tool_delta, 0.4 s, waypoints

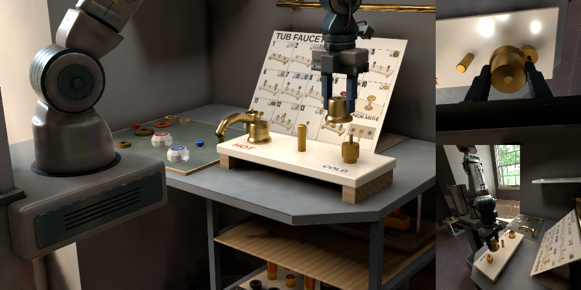R 242 321 1281, 1 100 1, 71 0 -70, 46. Base. Camera 496, -1 30 95, 100 4 0

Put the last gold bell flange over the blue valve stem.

R493528510501500499490 B500500500
